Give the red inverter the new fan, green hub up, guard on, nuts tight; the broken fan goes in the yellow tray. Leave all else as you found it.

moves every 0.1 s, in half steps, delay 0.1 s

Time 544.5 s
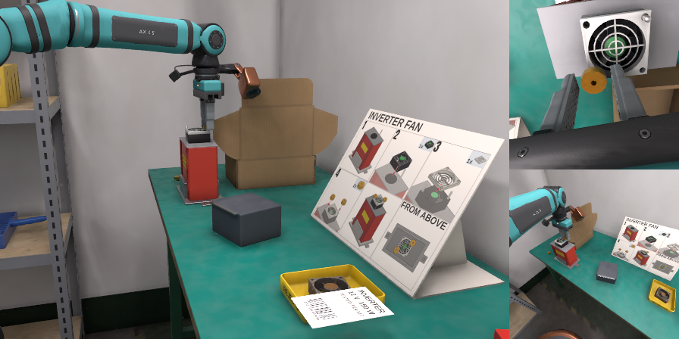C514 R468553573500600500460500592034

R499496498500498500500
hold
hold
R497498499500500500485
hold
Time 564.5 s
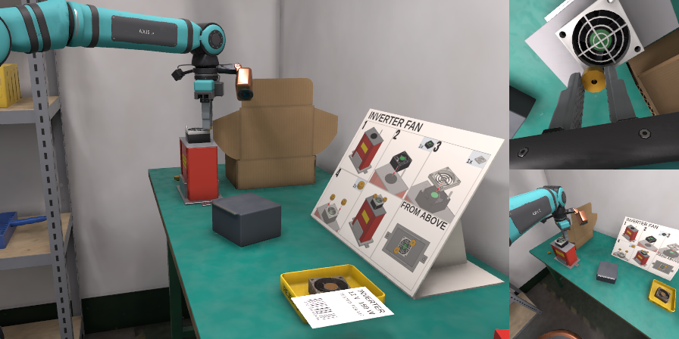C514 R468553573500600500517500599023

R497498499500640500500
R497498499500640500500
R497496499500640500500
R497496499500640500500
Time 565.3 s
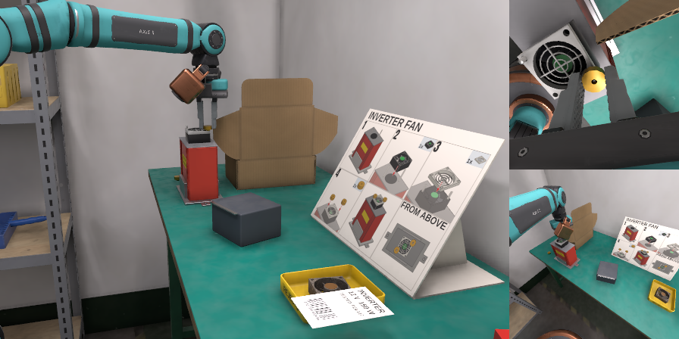C514 R468553573500600500600500492023

R497496499500584500500
R497496499500572500500
R497496499500552500500
hold
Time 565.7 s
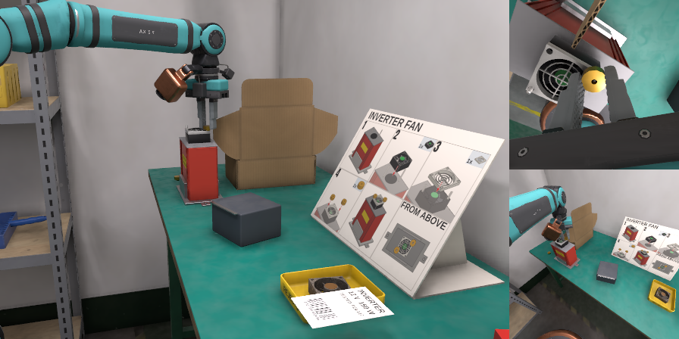C514 R469553573500600500586500449023

R497498499500492500500
hold
hold
R497498499500492500500
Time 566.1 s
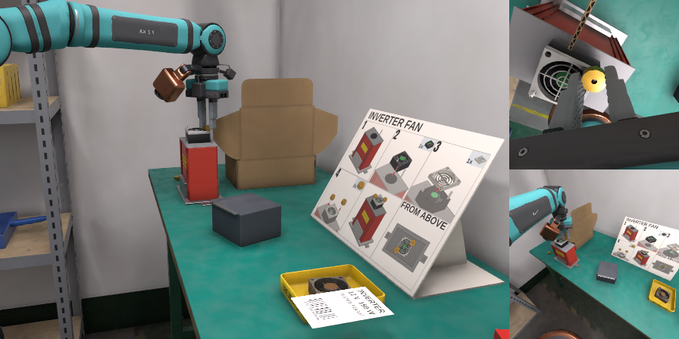C514 R468553573500600500585500447023

hold
R498498501500498500517
hold
hold
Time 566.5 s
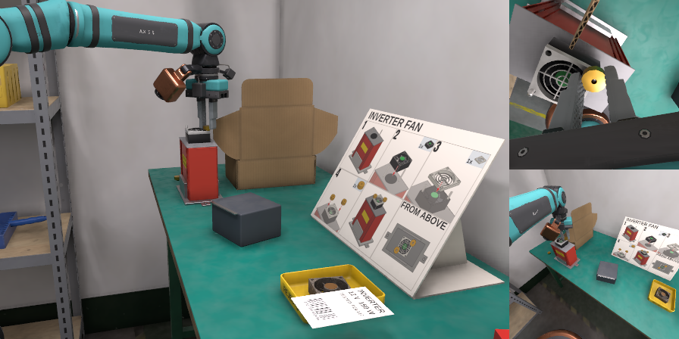C514 R468553573500600500586500448033

hold
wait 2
R499474498
R496450499500492500503
R478424505500464500500
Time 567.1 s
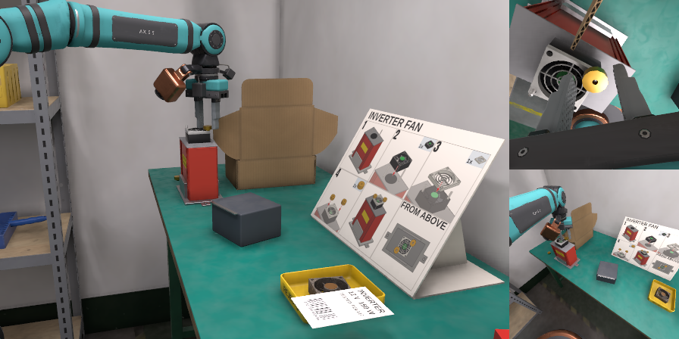C514 R468553573500600500586500449040

R458416513500432500504
R439424525500400500500
R428440539500380500504
R424464551500370500500
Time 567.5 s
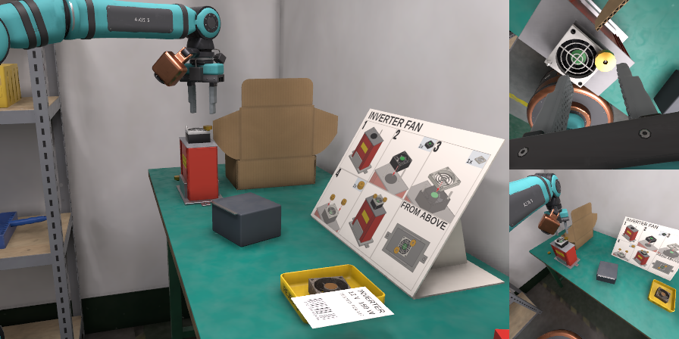C514 R464541575500600500597500474046

R422484560500366500504
R423504570500364500500
R425520576500364500503
R430536578500362500500
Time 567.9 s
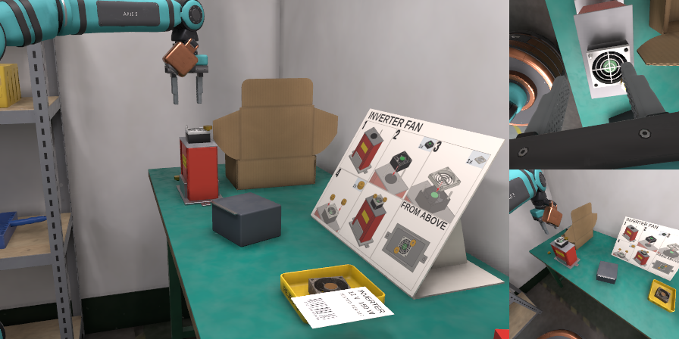C514 R454538582500600500594500534054

R438550576500362500500
R447562571501362502500
R458572566503364501500
R468582560503364501500
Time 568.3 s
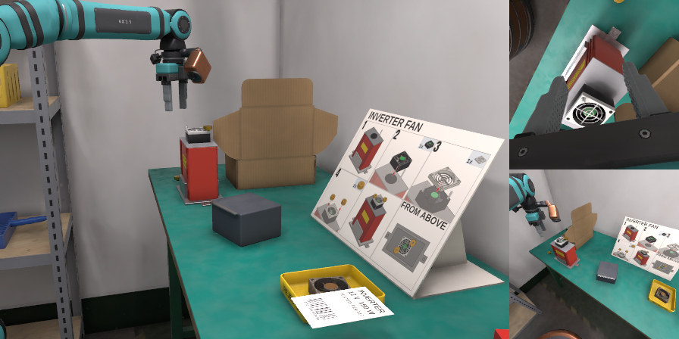C514 R443545596501600499538501592057

R479590553502364499503
R488598548502364499500
R494606542500364500500
R501610537500364500500
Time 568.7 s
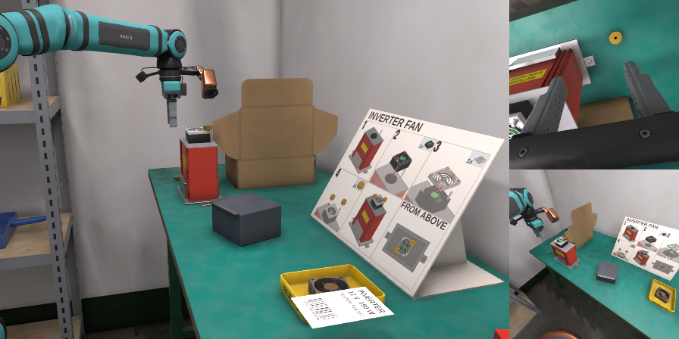C514 R439558605500600499467501594060

R505614536500366500500
R506618532503374501500
R505614528503388501500
R504600520503418501500
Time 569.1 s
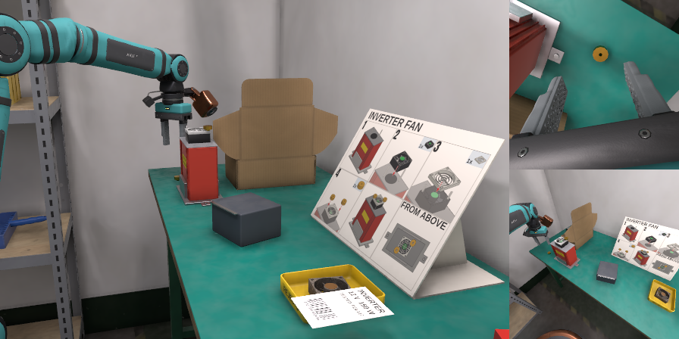C514 R439576611501600499413501549060

R504578511502448499500
R501548504
hold
R499508498
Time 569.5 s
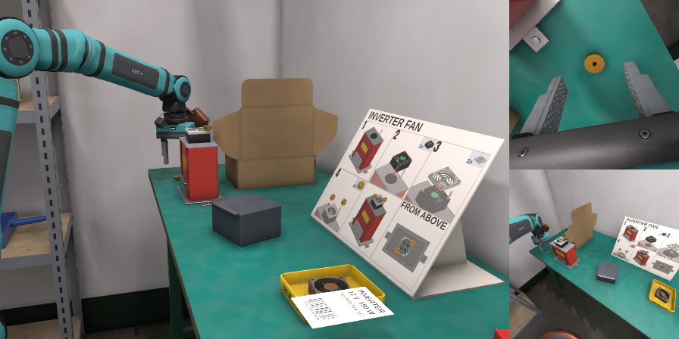C514 R440590614500600500401500514060

hold
hold
hold
R499506498500494500492
R499514498500488500482
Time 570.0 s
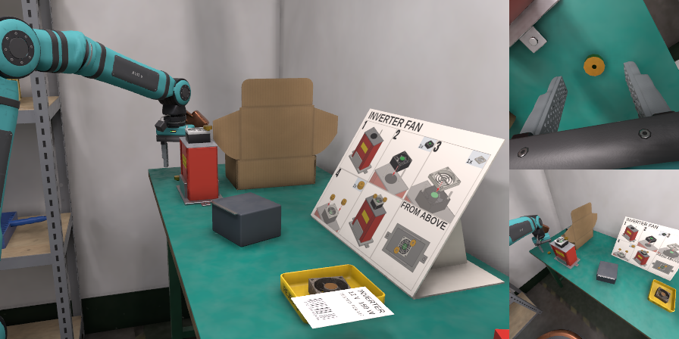C514 R440591614501600500401501513060

R500524500501482502500
R500528500501482502500
R500532500501484502500
R499532498500488500496
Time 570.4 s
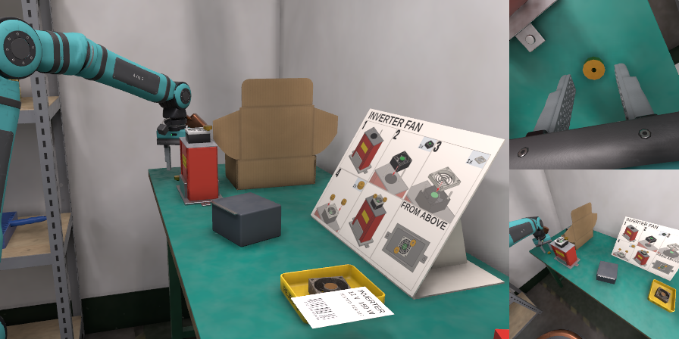C514 R440594614500600500400500506042

R499532498
R501530497
R501520497
hold
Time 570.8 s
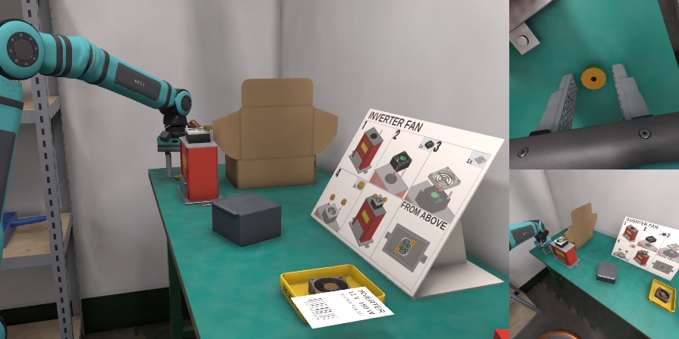C514 R440599614500600500400500501038

R499502498
hold
hold
R499498498500500500476
hold
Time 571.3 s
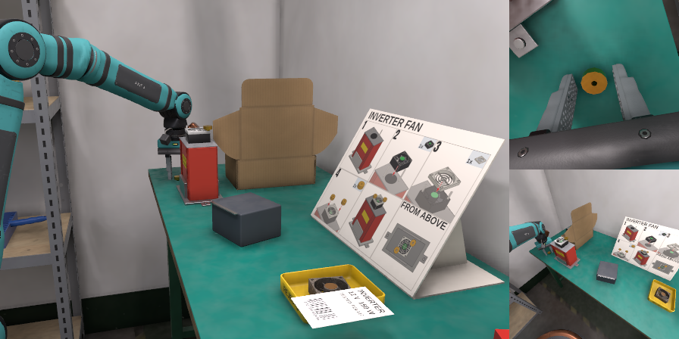C514 R440601614500600500400500501038

hold
hold
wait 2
R499474498
R499448496500496500500
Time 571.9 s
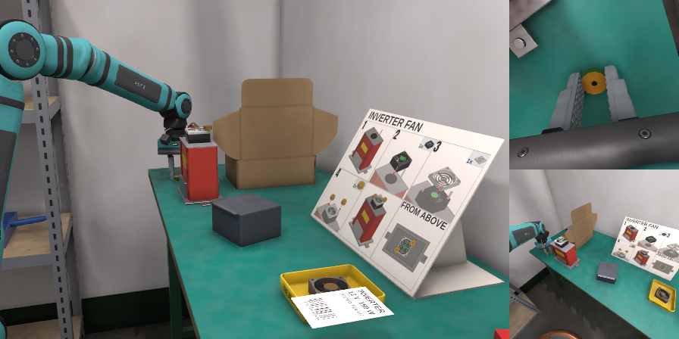C514 R440601614500600500400500501023

R496410493500484500500
R492382488500464500500
R485364478500434500500
R480360469500406500500
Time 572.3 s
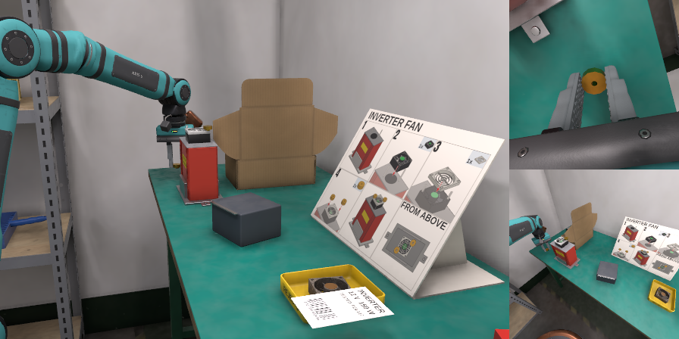C514 R439588614500600500400500490023

R484368457501382502500
R493378445501370502500
R509392436501364502500
R524400428500362500500
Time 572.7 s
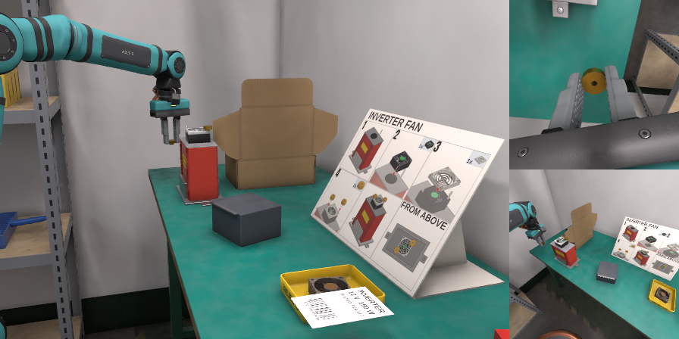C514 R437569607500600500424500435023

R538410421500364500500
R549418416498366501500
R558424411498366501500
R562430409497368499500
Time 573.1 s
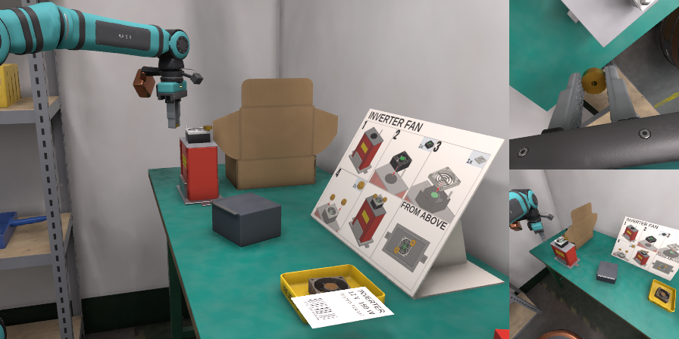C514 R442555596500600501487501401023

R559446419499382498500
R549468430499402498500
R533498452497434499500
R518522471497462499500
